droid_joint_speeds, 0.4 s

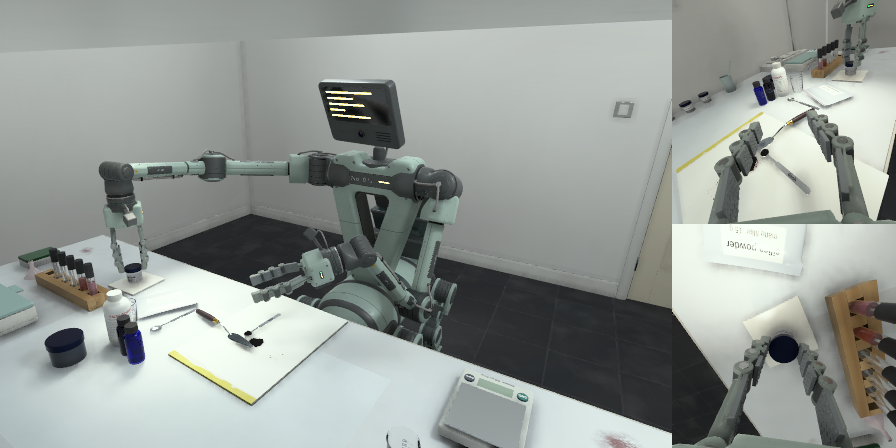R joints 94 49 -84 60 -92 99 135, 656 -424 61, 0 0 -100, 83 -56 0, 41. L joints 19 0 -12 119 36 -69 159, 613 -19 91, 68 -68 -26, -71 -71 0, 66. Torso joints 228. Camera 1196 527 519, -81 -49 -34, -52 85 1

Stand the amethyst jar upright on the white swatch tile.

[0.00, 0.00, 0.00, 0.01, 0.00, 0.00, 0.00, 0.47, 0.00, 0.00, 0.00, 0.00, 0.00, 0.00, 0.00, 0.43, 0.000]
